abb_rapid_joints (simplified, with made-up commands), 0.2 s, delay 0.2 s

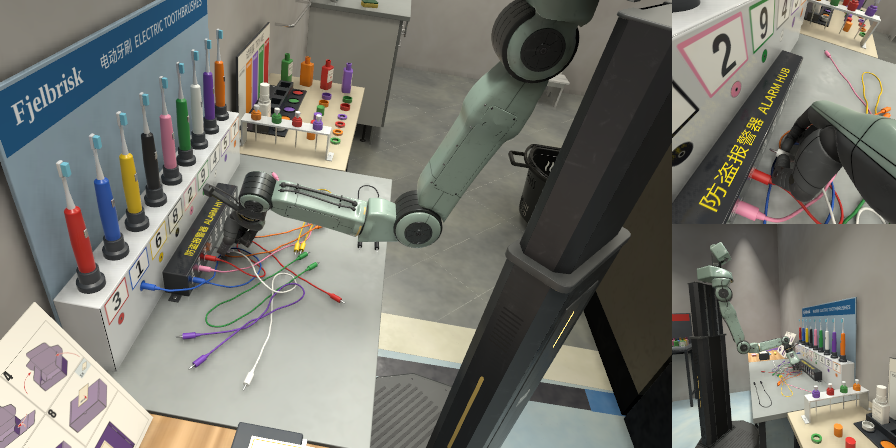R joints -45 10 89 -22 -84 104, 512 341 22, 9 43 -90, 62 -73 -29, 0, tips 23 41 129, 25 67 131, 8 54 76, -14 52 67. Torso joints 716. Base. Camera -314 815 844, 55 -58 -60, -66 -75 11
MoveAbsJ [-45.1,10.4,89.1,-22.4,-84.4,103.6], v10, fine, tool0;
g_MoveTo 0.0;
Set_thumb [23.1,41.4,128.6];
Set_index [24.5,66.7,131.2];
Set_middle [8.5,53.7,75.8];
Set_ring [-13.6,52.2,67.4];
Set_torso [715.9];
Set_base [0.0,0.0,0.0];

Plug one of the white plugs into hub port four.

MoveAbsJ [-45.1,12.7,86.0,-22.5,-83.7,103.9], v80, fine, tool0;
Set_thumb [23.7,46.6,126.5];
Set_index [25.5,61.8,128.4];
Set_middle [8.5,53.8,75.8];
Set_ring [-13.6,52.2,67.7];
Set_base [-0.1,0.0,0.0];
